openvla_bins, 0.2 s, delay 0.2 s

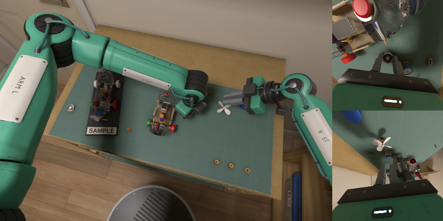R 215 -38 649, -67 10 73, -25 90 -36, 12. L 88 7 718, 4 37 93, 71 -67 24, 29. Base. Camera 700, -3 -38 -93

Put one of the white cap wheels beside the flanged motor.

128 128 128 128 128 128 27 128 129 129 128 128 128 0 128 128 128
